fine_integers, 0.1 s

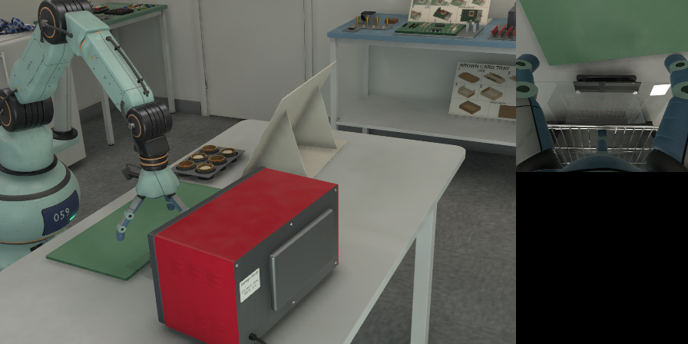R 507 -182 834, 1 0 -100, 62 78 0, 142, tips 0 -96 138, 83 48 138, -83 48 138. Base. Camera 1295 -1247 1520, -42 82 -40, 90 43 -5
50704,-18204,83409,10377,29602,43,14210,0,-9554,13835,8266,4760,13845,-8277,4817,13776,0,0,0

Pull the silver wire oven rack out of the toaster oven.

50837,-18056,84809,10384,29613,40,14210,0,-10054,13335,8766,5060,13345,-8777,5017,13376,-15,11,-1
